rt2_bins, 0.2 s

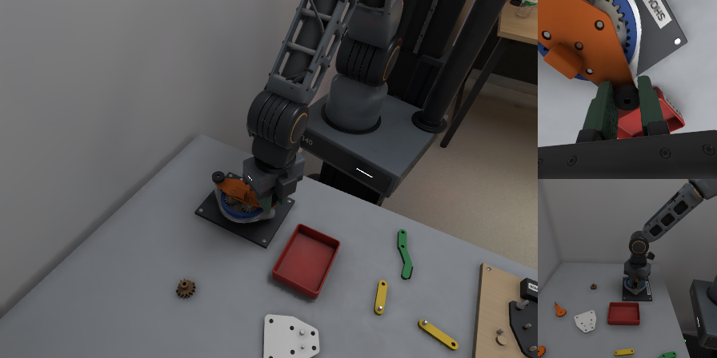R 438 43 80, -1 -1 -100, -96 28 1, 24. Base. Camera 758 279 566, -54 -41 -74, -65 76 5

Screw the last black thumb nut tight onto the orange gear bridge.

0 128 128 128 127 127 43 207 128 128 128
